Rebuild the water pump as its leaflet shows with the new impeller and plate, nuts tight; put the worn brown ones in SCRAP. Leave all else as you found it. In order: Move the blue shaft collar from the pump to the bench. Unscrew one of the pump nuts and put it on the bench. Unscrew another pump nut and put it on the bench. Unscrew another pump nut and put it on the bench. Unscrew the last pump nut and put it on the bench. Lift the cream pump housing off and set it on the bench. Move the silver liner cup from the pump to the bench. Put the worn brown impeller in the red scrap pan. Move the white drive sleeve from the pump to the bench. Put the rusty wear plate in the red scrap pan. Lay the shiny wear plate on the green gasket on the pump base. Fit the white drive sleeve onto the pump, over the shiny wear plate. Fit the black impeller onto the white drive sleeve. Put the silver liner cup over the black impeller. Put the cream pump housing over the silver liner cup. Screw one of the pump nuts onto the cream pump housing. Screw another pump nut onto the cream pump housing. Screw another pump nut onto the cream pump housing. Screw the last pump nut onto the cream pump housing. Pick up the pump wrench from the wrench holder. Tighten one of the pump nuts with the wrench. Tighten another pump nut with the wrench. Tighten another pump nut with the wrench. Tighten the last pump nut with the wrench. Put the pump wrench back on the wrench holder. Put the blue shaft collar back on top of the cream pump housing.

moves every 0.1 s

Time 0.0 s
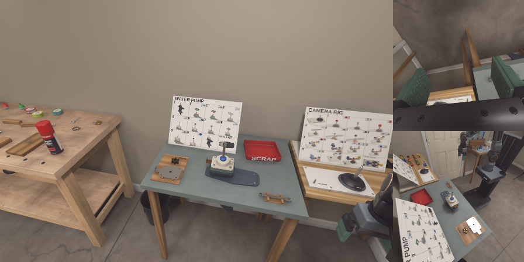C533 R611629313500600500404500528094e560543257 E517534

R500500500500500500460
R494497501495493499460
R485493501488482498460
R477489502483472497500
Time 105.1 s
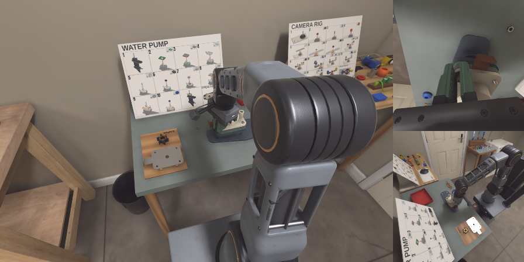C548 R522624363500600500433500574009e532538288 E486549

R507500496500439499500
R507500498500439499500
R507500499500442499500
R506500500500449500500
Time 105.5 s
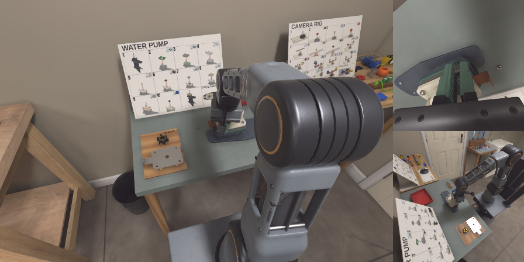C548 R525624362500600500400500496009e532537287 E486549

R505500501500464500500
R502500500500483499500
R501500500
hold
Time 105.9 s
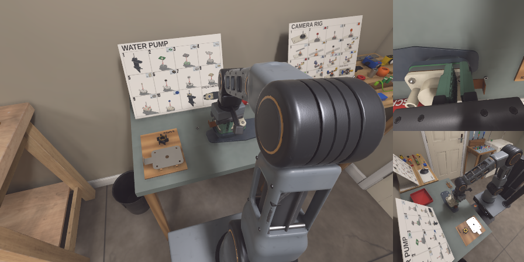C548 R526624362500600500407500464009e532537287 E486549

hold
R500500500500500500510
R500500500500500500506
hold
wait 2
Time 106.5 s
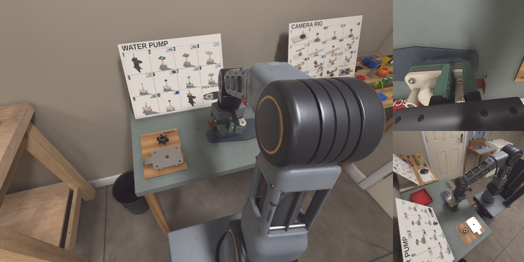C548 R526624362500600500407500464015e532537287 E486549

hold
R498500500500513500500
R495500499500537500500
R493500500500555500500
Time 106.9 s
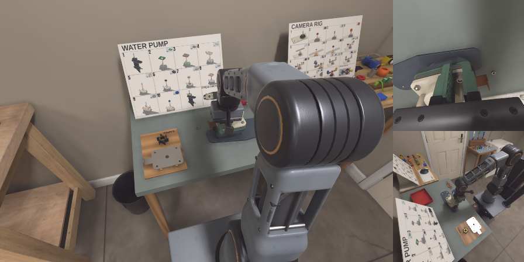C548 R525624362500600500400500498015e532537287 E486549

R493500501500561500500
R494500503500561501500
R494500504500561501500
R495500505500562500500
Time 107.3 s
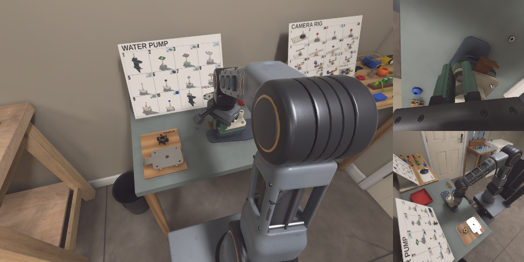C548 R522624363500600500435500576015e532538288 E486549

R496500506500562500500
R497500507500558500500
R499500506500550500500
R500500504500536500485
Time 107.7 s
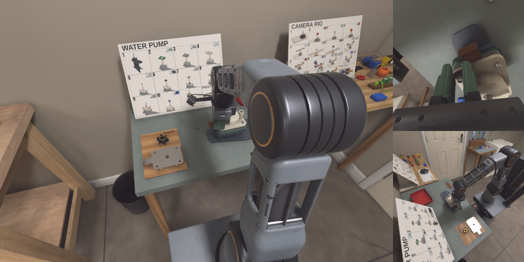C548 R521624366500600500507500600015e531538290 E486549

R500500502500517500500
R500500501500505500500
hold
hold
hold
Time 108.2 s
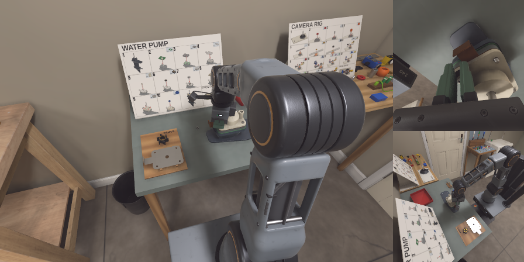C548 R521624366500600500516500599009e531539291 E486549

R500500498500486500500
R500500495500463500500
R501500493500445500500
R503500493500439500500
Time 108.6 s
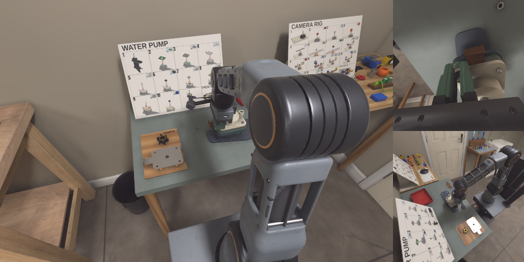C548 R521624365500600500471500596009e531538289 E486549

R504500494500439500500
R506499495500439500500
R507499496500439500500
R507499498500439500500
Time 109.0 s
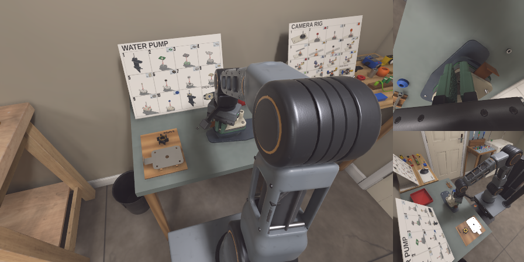C548 R524624362500600500408500538009e532537287 E486549

R507499499500442500500
R506500501500449499500
R505500501500464499510
R502500501500483500506
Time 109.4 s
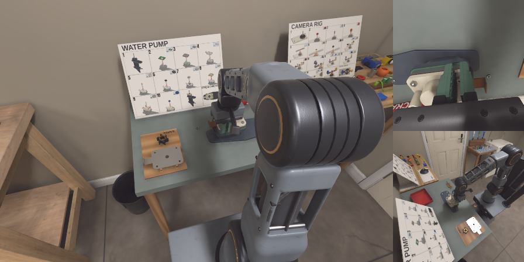C548 R526624362500600500405500468009e532537287 E486549

hold
hold
hold
hold
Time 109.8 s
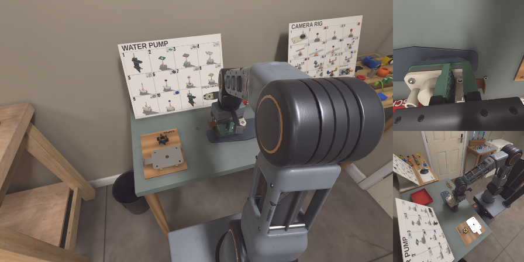C548 R526624362500600500407500464015e532537287 E486549

R499500499500513500500
R496500499500537500500
R493500500500555500500
R492500501500561500500
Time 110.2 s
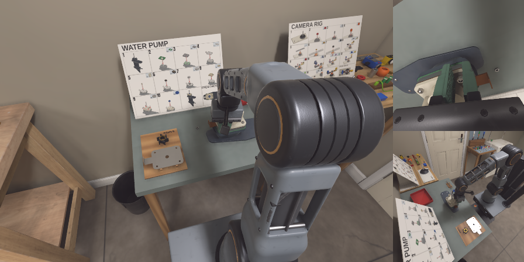C548 R525624362500600500400500509015e532537287 E486549

R493500503500561500500
R494500504500561500500
R495500505500561500500
R496499506500562500500
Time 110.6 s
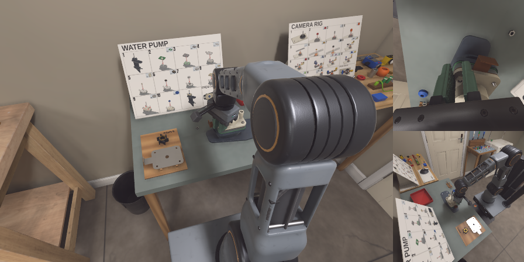C548 R522624364500600500444500583015e531538288 E486549

R497499507500558500500
R499500506500551501500
R500500504500536501485
R501500502500517500500
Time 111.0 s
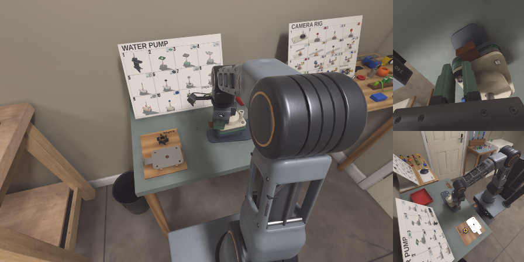C548 R521624366500600500512500599015e531538291 E486549

hold
R500500500500500500500
hold
hold
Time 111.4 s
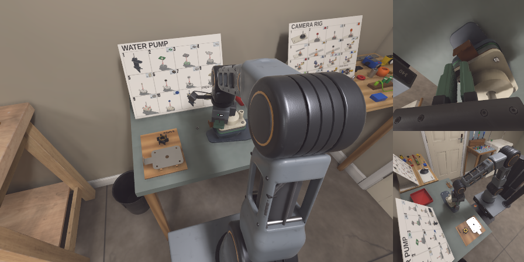C548 R521624366500600500516500599009e531538291 E486549

R500500498500487500500
R500499495500463500500
R501499493500445500500
R502498493500439500500
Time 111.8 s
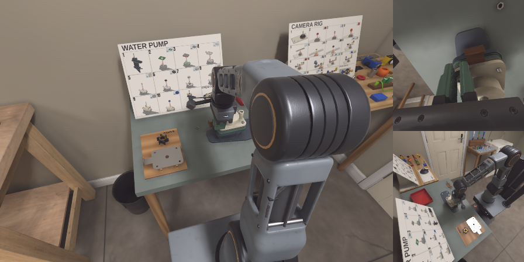C548 R521624365500600500471500596009e531538289 E486549

R504498494500443500500
R504498495500450500500
R503498497500464499500
R502498498500482499500
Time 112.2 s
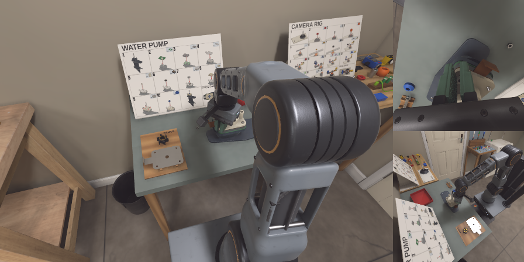C548 R523624363500600500416500554009e532538287 E486549

hold
hold
hold
R500497500
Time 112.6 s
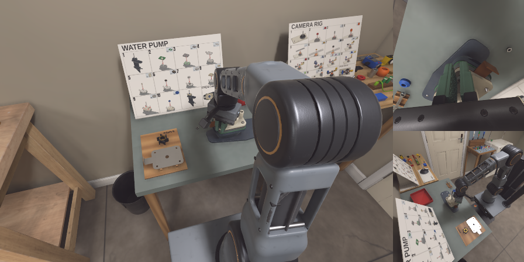C548 R523623362500600500413500550009e532537287 E486549

R499494500
R494491495
R488491490
R481503487
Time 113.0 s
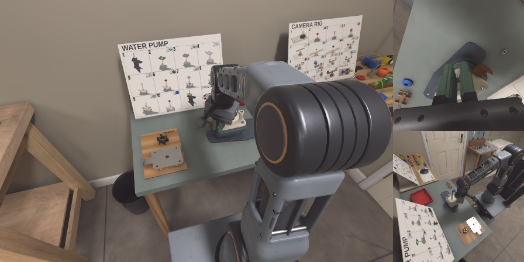C548 R520620360501600500413500550009e532537284 E486549

R475519486
R468535485
R467543484
R476543488
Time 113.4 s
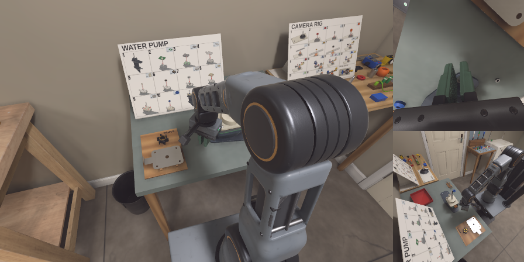C548 R507635354501600500413501550009e529537287 E486549

R487537493
R495527497
R499519499
R500509500
